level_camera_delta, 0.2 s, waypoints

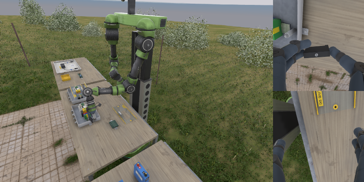R -134 783 1202, 2 100 -9, -86 -3 -51, 126, tips 0 -75 146, 12 74 147, -12 74 147. L -339 799 807, -11 99 3, 61 9 -78, 38, tips 0 28 145, 12 -22 145, -12 -33 147. Base. Camera 1800, 2 54 84, 100 -4 0

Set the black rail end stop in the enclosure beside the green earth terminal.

Rt500500500i500500500m500500500 L480497522498549485486t500491498i500500500m500514497 B500500500
